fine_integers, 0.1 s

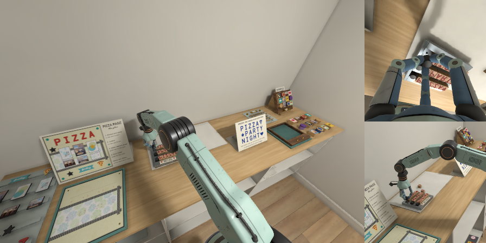R 652 156 75, 1 -2 -100, -3 -100 2, 17, tips 0 -11 146, 16 10 147, -16 10 147. Base. Camera 49 177 736, 73 -30 -62, -38 -93 0
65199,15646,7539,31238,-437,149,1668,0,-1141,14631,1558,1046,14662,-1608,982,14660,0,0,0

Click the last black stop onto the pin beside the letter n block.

65208,15745,7046,31144,-421,297,264,0,-1232,14679,1422,583,14670,-1315,631,14667,0,4,0
